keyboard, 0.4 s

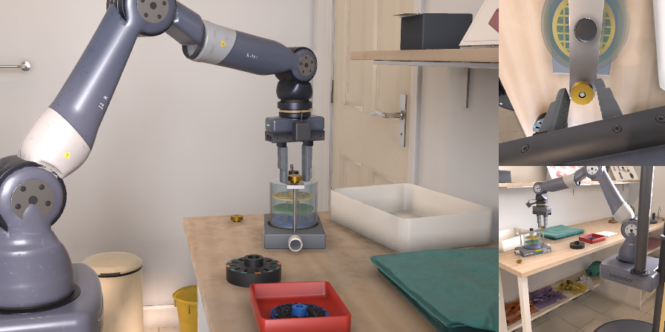R 92 242 1331, 1 100 1, 95 -1 32, 37. Camera 391, 0 16 99, 100 0 0

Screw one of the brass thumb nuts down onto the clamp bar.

> k1 q26 x15
